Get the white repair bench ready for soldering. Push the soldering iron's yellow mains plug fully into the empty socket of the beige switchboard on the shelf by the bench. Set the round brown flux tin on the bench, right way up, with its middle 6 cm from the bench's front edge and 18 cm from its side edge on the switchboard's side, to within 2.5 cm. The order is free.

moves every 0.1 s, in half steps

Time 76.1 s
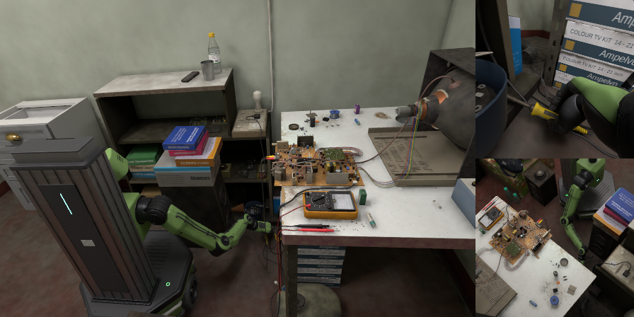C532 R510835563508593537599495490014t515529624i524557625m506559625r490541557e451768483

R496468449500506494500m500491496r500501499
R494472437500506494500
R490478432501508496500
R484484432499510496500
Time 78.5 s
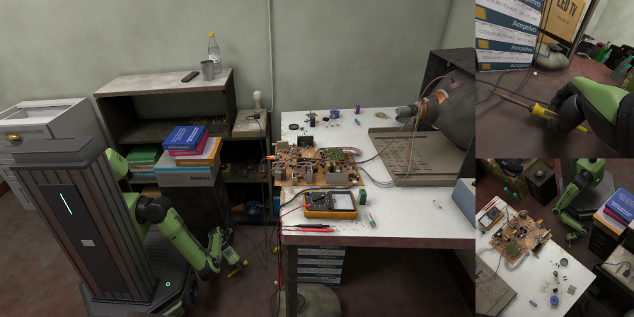C532 R470835502528596500547487413014t515529624i524557625m507559625r490542556e439772455

hold
hold
R500506500
R500512500501500502500
R500518500499500504500
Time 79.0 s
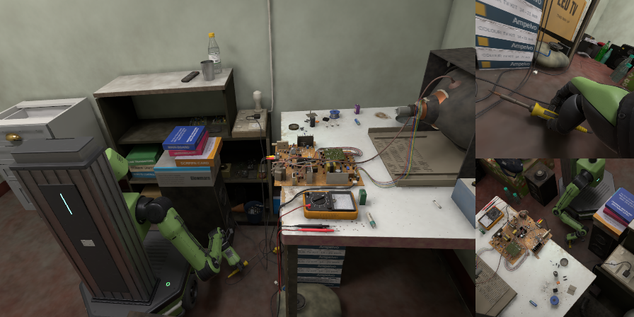C532 R470837502527596501547487413014t515529624i524557625m507559625r490542556e438772455

R501520502
R500518500501500504500
R500514500
R500512500501500502500
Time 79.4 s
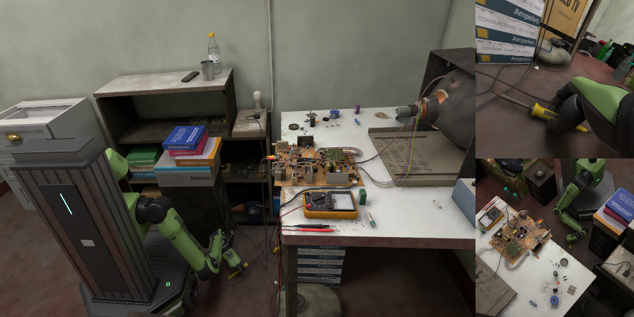C532 R470840502525597501547489413014t515529624i524557625m507559625r490542556e437773456

R500508500
hold
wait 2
R500502500t501509498i499496499m499495499
Rt499500500i500499500m500499500
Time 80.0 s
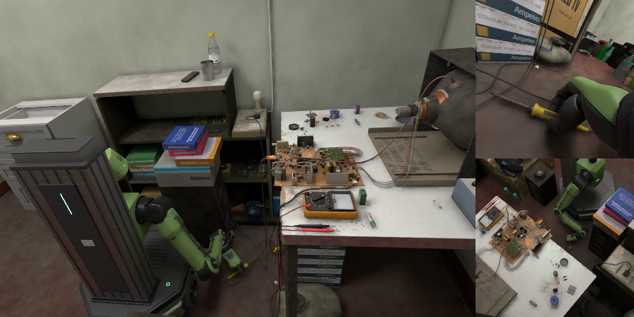C532 R470841502524597501547489412014t515529624i524557625m507560625r490542556e437774456

Rt500498500i500501500m500501500
Rt500497500i500503500m500503500
Rt500497500i500504500m500504500
Rt500493500i500512500m500510500r500499502
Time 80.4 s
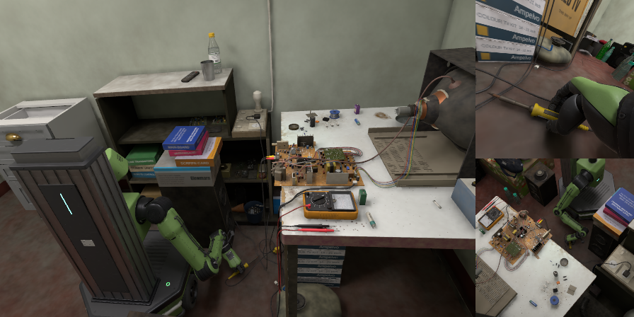C532 R470841502524597501547489412021t515526624i524560625m507563626r490542556e437774456

R500500500t500495500r500499505
Rt500498500r500498506
Ri499503500r500499506
Rr500499505
